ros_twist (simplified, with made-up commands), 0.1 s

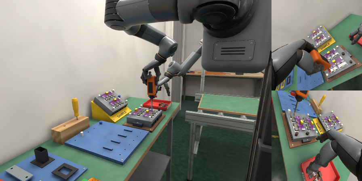R 457 -347 110, -2 1 -100, 71 70 0, 96, tips 17 -12 122, 29 105 124, 6 107 124, -13 40 66. L 427 -127 243, -1 -2 -100, -100 -9 1, 35, tips 20 -20 124, 26 -72 124, 6 -71 124, -14 -43 57. Base. Camera 39 665 414, 51 -82 -24, -85 -52 -2

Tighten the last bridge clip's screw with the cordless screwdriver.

right_twist: {linear: {x: 0.000, y: 0.000, z: 0.000}, angular: {x: 0.00, y: 0.00, z: 0.00}}
right_gripper: {position: 0.096}
right_thumb: {thumb_x: 0.000, thumb_y: 0.000, thumb_z: 0.000}
right_index: {index_x: 0.000, index_y: 0.000, index_z: 0.000}
right_middle: {middle_x: 0.000, middle_y: 0.000, middle_z: 0.000}
right_ring: {ring_x: 0.000, ring_y: 0.000, ring_z: 0.000}
left_twist: {linear: {x: 0.001, y: 0.001, z: -0.010}, angular: {x: -0.04, y: -0.01, z: -0.05}}
left_gripper: {position: 0.020}
left_thumb: {thumb_x: 0.000, thumb_y: 0.000, thumb_z: 0.000}
left_index: {index_x: 0.000, index_y: 0.000, index_z: 0.000}
left_middle: {middle_x: 0.000, middle_y: 0.000, middle_z: 0.000}
left_ring: {ring_x: 0.000, ring_y: 0.000, ring_z: 0.000}
cmd_vel: {linear: {x: 0.000, y: 0.000}, angular: {z: 0.00}}
